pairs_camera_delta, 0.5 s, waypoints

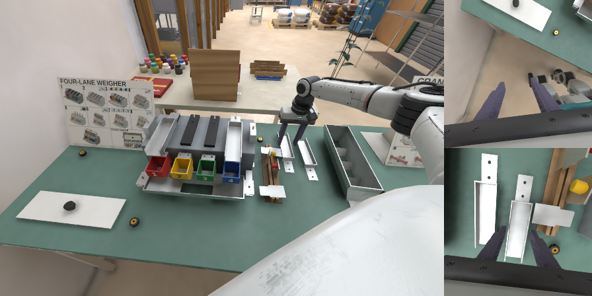R 290 -26 757, 0 69 72, -100 -7 6, 57. L -412 193 186, 0 69 72, 89 -34 32, 61. Base. Head -27 46. Camera 1359, 0 -69 -72

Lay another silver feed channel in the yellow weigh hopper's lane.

R: position x=+0 y=+24 z=+26 rotation rx=+0.1 ry=+0.0 rz=+0.0 | L: position x=+0 y=+0 z=+0 | base forward=+0 left=+0 turn_left=+0.0
